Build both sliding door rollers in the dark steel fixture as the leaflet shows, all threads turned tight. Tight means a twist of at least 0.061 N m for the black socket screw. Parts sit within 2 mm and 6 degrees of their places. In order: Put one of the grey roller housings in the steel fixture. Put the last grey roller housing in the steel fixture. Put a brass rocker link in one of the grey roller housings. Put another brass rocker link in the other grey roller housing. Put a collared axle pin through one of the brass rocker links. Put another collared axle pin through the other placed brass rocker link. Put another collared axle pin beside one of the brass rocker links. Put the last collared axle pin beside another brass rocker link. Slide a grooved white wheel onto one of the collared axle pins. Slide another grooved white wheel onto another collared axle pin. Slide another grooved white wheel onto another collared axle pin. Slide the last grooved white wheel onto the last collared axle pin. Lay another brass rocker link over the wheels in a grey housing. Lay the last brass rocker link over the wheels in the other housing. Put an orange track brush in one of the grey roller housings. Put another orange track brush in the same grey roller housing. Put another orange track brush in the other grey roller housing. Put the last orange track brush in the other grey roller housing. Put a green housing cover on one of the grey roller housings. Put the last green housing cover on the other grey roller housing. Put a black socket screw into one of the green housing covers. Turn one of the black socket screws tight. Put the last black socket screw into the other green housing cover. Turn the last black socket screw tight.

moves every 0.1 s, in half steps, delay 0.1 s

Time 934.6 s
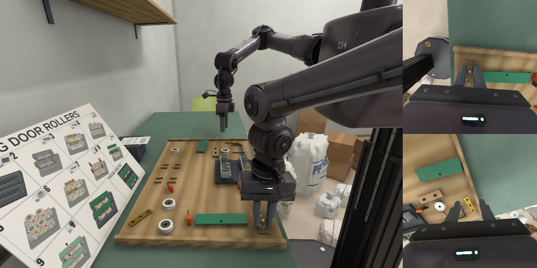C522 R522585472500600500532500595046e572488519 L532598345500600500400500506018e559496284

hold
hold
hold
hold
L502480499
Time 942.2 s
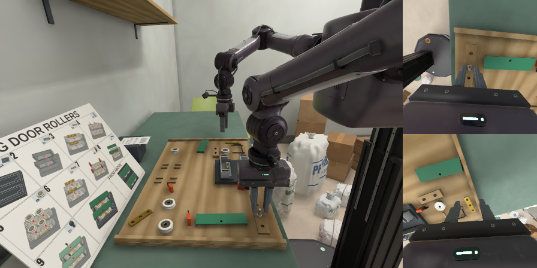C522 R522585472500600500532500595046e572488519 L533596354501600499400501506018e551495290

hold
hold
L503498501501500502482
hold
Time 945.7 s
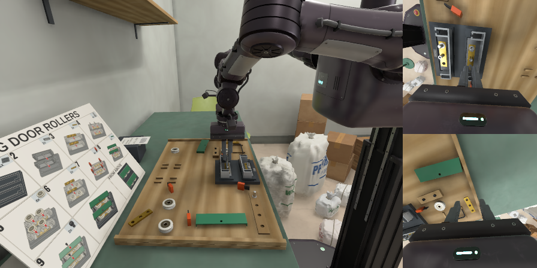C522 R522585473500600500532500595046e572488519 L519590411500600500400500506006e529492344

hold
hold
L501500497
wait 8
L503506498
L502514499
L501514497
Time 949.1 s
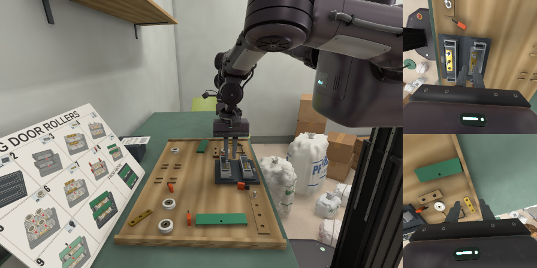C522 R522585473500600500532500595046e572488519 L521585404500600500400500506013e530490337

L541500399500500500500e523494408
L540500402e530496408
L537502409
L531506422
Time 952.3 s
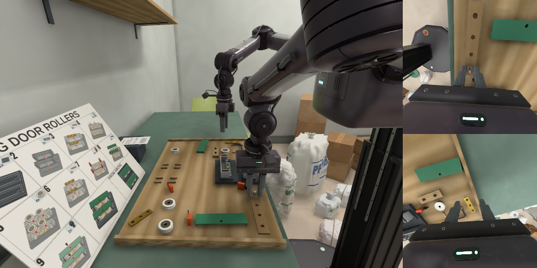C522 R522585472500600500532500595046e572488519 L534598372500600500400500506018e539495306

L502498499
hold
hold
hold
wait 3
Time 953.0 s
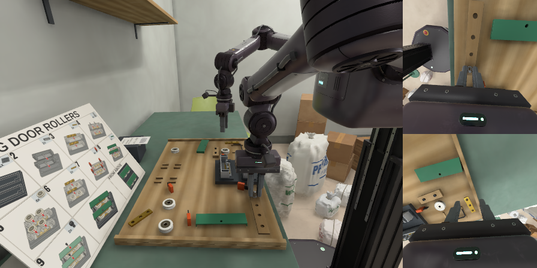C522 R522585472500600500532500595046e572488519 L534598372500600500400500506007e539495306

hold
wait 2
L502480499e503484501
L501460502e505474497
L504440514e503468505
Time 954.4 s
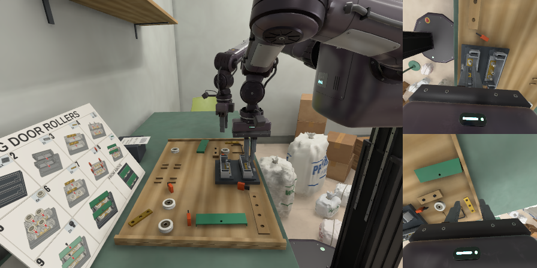C522 R522585473500600500532500595046e572488519 L535584402501600499400501506006e531487334

L504520526e497506533
L501524509
L500522500
L502512499
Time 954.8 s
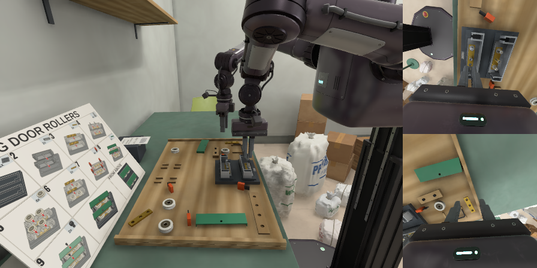C522 R522585473500600500532500595046e572488518 L536588410500600499400500506006e530487344

L502504499
hold
hold
hold
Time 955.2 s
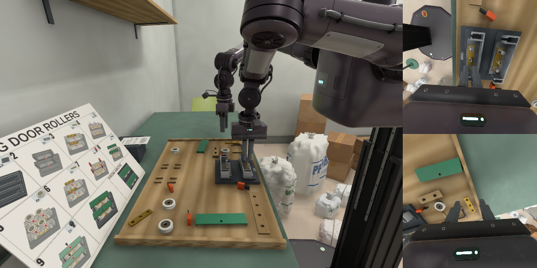C522 R522585473500600500532500595046e572488519 L536590410500600499400500506006e530488344

hold
L502498496
hold
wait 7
L502506499
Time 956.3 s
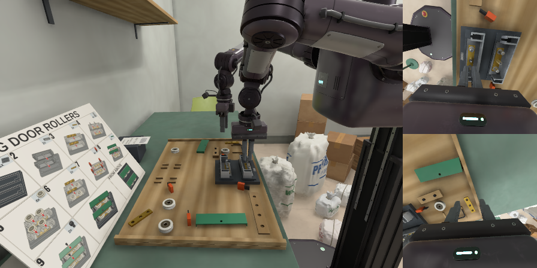C522 R522585473500600500532500595046e572488519 L536590410500600499400500506006e530488344

L502514499
L502516499
L501510497
L501504497
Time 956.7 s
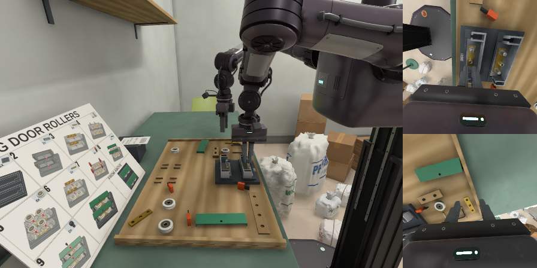C522 R522585473500600500532500595046e572488519 L536593410500600499400501506006e530490345

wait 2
L503500498500500500510
L503500498500500500507
hold
L501498497
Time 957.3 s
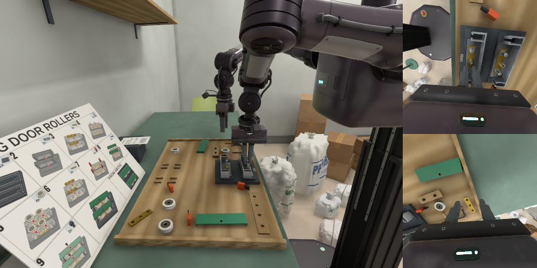C522 R522585473500600500532500595046e572488519 L536594410500600499400500506006e529490345

hold
hold
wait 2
L502484499
L500468496
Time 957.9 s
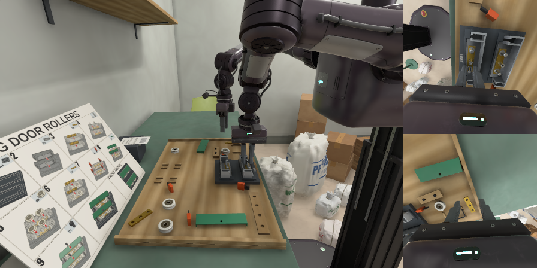C522 R522585473500600500532500595046e572488519 L536593410500600499400500506013e529490345

L488460484501504502500
R501498494 L473464467500508500532
R501502478 L453478447500512500500e509478450
R500506458 L439492432500514500500e511484442
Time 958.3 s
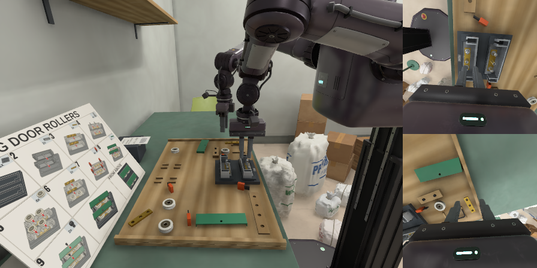C522 R522585472500600500532500595046e572488518 L533586406500600500400500509013e531486339

R500510432 L433498426500516500500e512488440
R497514412 L433500426500518500500e513490449
R497516408 L433500426500518500500
R499514416 L434498428500516500500
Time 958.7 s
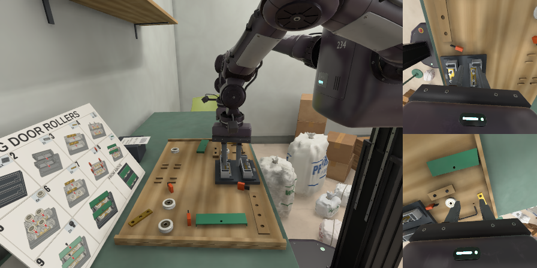C522 R521588459500600500532500595046e562487511 L518585391500600500402500521036e534482326

R500516443 L434498428500516500500
R499520472 L434498428500518500500
R501512490 L435498430498518501500
L432498429499516503500e505512478
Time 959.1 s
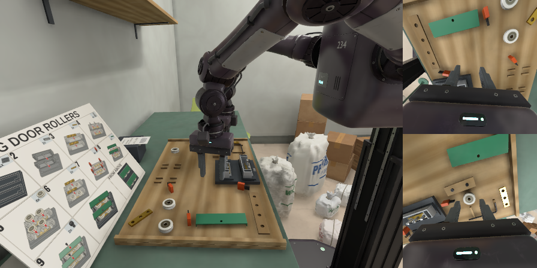C522 R520592445500600500532500595046e553489503 L503585375501600500406501534045e537482317

L433498431501516502500e502520480
L434500428500518500500e497526488
L435500430498518501500e495520496
L440498434498516501500
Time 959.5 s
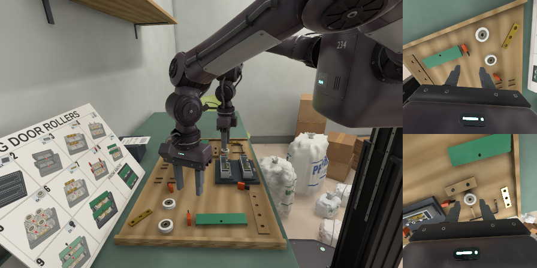C522 R521592445500600500532500595046e553489503 L487585359500600500411500546045e538485312

R503500501 L454498449498512501500
L468498468501508502500e492522505
L486498485
hold
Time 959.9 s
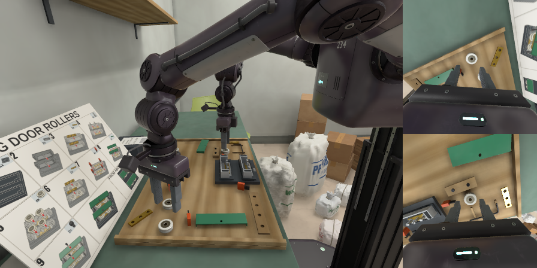C522 R521593445500600500532500595046e553489503 L476585347500600500416500555045e537488312

L502498499498500501500
hold
L503498501
hold
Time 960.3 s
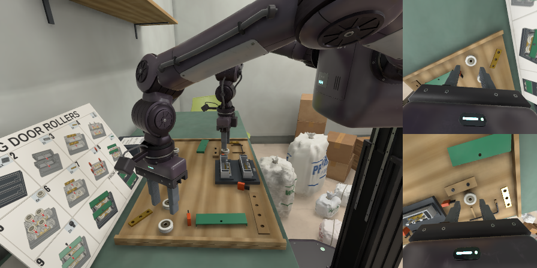C522 R521593445500600500532500595046e553489503 L475585346500600500417500555045e537489312

hold
R501500502
L503498501
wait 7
R503512501
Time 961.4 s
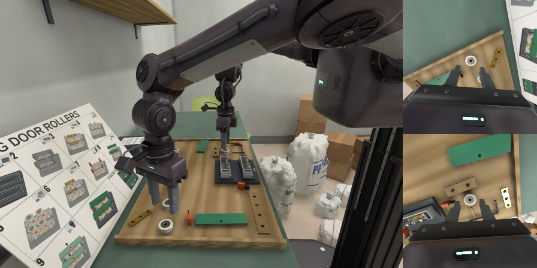C522 R520593445500600500532500595046e553490503 L476585346500600500416500555045e537489312

R503524501
R503526501
R503522501
R503512501
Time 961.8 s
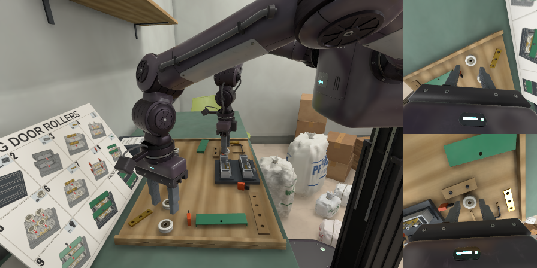C522 R521598445500600500532500595046e552492502 L475585346500600500416500555045e537489312

hold
hold
R502498499500498500460
R500498500500500500460
R501498502500500500460
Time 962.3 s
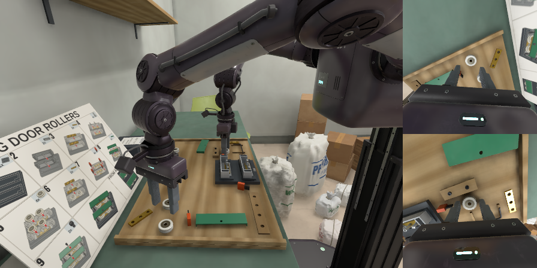C522 R521599445500600500531500595046e552493502 L476585346500600500416500555045e537489312

hold
hold
R502500499500500500490
R502500499500500500490
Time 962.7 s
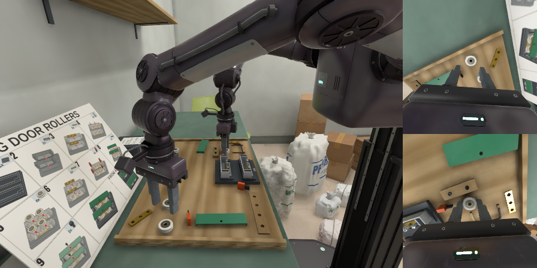C522 R520599446500600500531500595034e552493502 L476585346500600500416500555045e537489312

R502500499500500500490
hold
hold
R503500501
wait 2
R503482501
R502462499e506480501
R500442488e504468495
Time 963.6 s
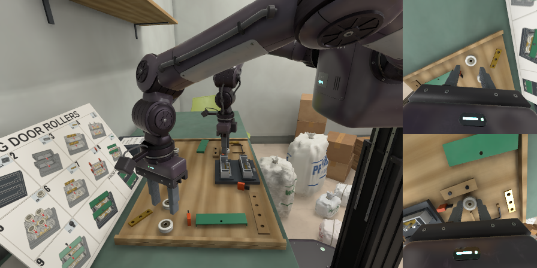C522 R521597446501600500531500595034e552492502 L475585346500600500416500555045e537489312

R501432471e498466485
R500452443e477476460
R496480418e458492436
R493496405e451502422
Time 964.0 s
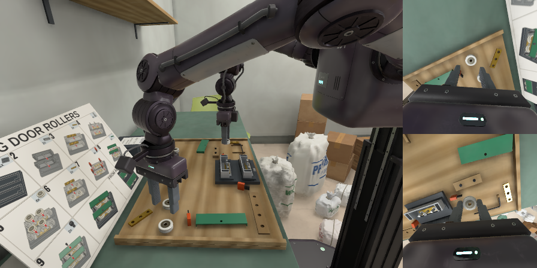C522 R520585439500600500531500595034e551485498 L476585347500600500416500555045e537489312

R495498404e457504423
R497498412e465506428
R500500427e473510437
R501508452e483510457
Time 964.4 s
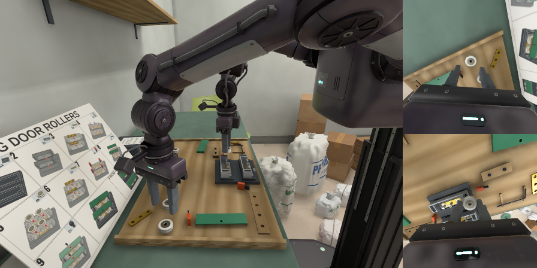C522 R519585418501600501531499595034e542486481 L475585346500600500416500555045e537488312

R501512478
R501508494
hold
R502500503
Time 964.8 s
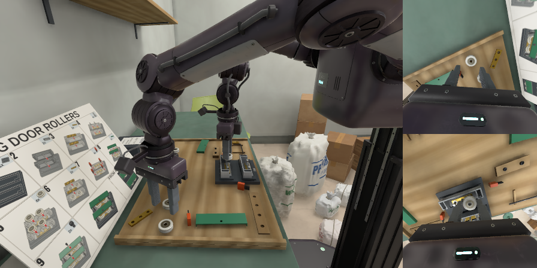C522 R518587411501600500531500595034e540487475 L475585346500600500416500555045e537489312

hold
hold
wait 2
R502498503
hold
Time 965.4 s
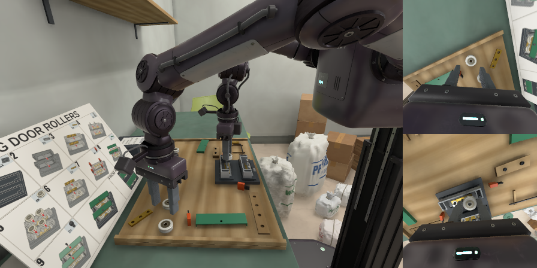C522 R518587411501600500531500595034e540487475 L476585346500600500416500555045e537489312

hold
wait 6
R501506502
R500512500
R500512500
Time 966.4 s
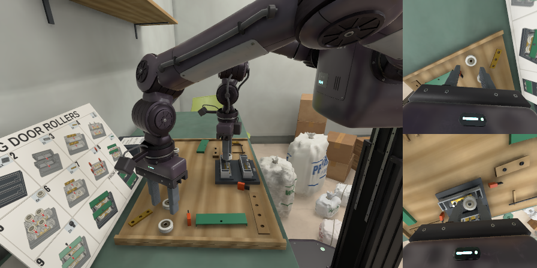C522 R518588411501600500531500595034e539488475 L476585346500600500416500555045e537489312

R501510502
hold
hold
hold
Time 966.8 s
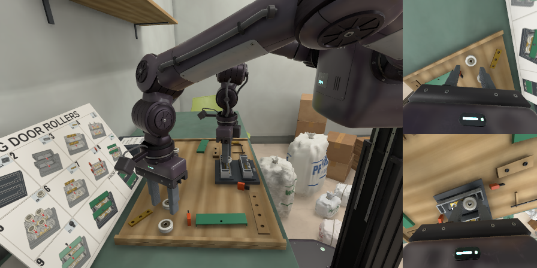C522 R518590411501600500531500595034e539489475 L475585346500600500416500555045e537489312

R503498501
R503498501500500500510
R503498501500500500506
hold
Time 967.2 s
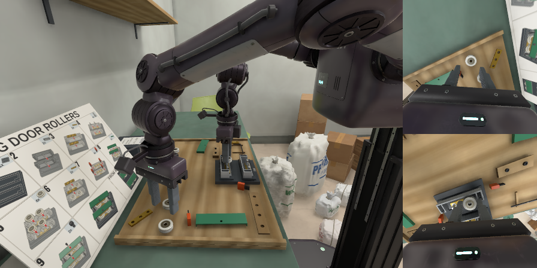C522 R518590411501600500531500595034e539489475 L476585346500600500416500555045e537489312

hold
hold
hold
hold
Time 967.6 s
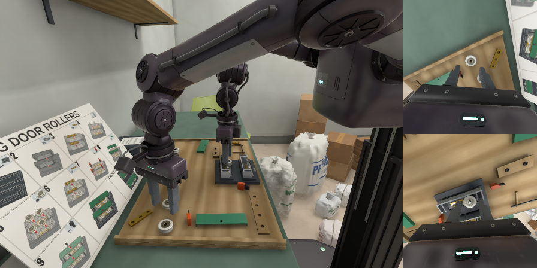C522 R518590411501600500531500595040e539489475 L476585346500600500416500555045e537489312

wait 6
R498482504 L499514498
R490468511499504503505 L497530495
R463476532501512502500 L498534497
R436490556500520500500 L500528500
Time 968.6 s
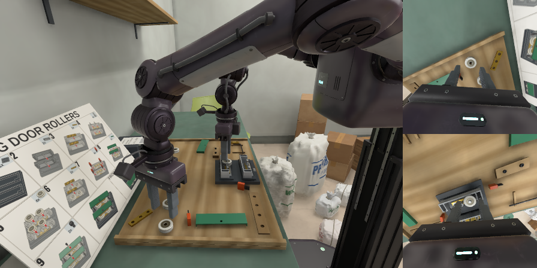C522 R517586412500600500532500595040e540487476 L475589346500600500416500555045e536491313

R423498566499524498500 L501514502
R420500568500526500500
R419500567501524502500
R421498566500524500500e497506495
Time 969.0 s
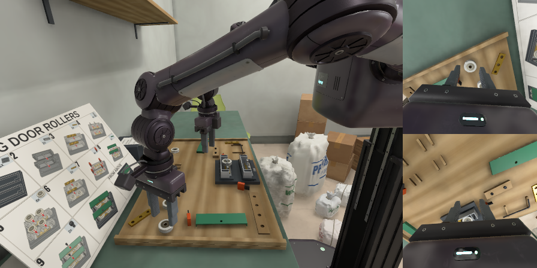C522 R500585425500600500548500587045e541488481 L474593346500600500416500555045e536493313

R421498566500524500500e494506487
R421498566501524502500
R422498565501524502500
R428498561501524502500 L503500501
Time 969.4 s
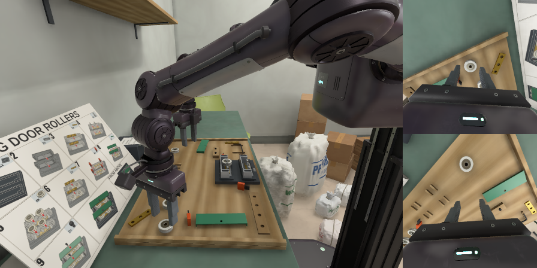C522 R482585440501600500564499577045e540490479 L475593345500600500416500555045e536493313

R443498549501518502500
R462498533499512503500
R483498515
R499498506
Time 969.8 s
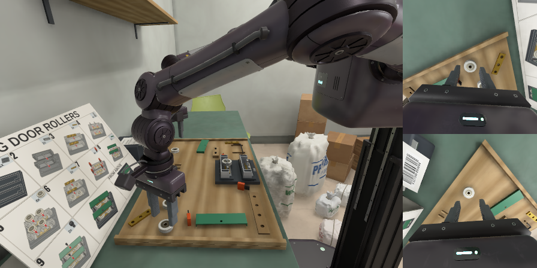C522 R468585450500600500574500567045e538494473 L474593345500600500416500555045e536493313

R504498500500500500500
hold
R503500501
hold
